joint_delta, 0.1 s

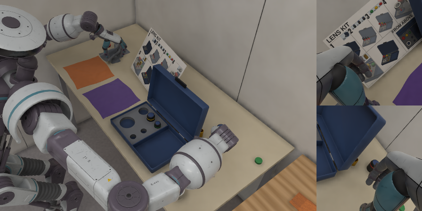R joints -10 91 33 95 112 -53 -36, 639 -594 154, -2 1 -100, 83 56 -1, 46, tips 21 24 153, 30 91 155, 6 91 155. L joints 74 57 -38 122 60 -79 25, 671 231 183, 0 1 -100, -91 42 0, 61, tips 22 -18 153, 30 -99 155, 6 -98 154. Torso joints 420. Base. Camera -86 -1047 1263, 46 53 -72, 77 -64 2

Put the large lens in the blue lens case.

R405593523392666514326500t500500500m500500500 L499500500499500501499501t500499500i500500500m500500500 B500500500
